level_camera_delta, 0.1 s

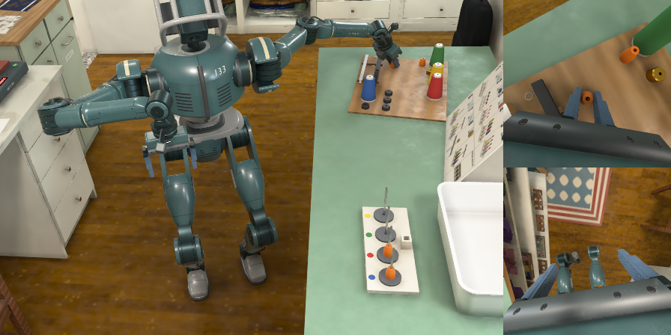R -288 959 1193, 0 100 0, -97 0 -23, 110. L 508 1141 2029, 42 86 28, 55 1 -83, 23. Base. Camera 1168, -4 63 77, 100 7 0

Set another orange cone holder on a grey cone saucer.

R500499500 L493491478498501502478 B500500500
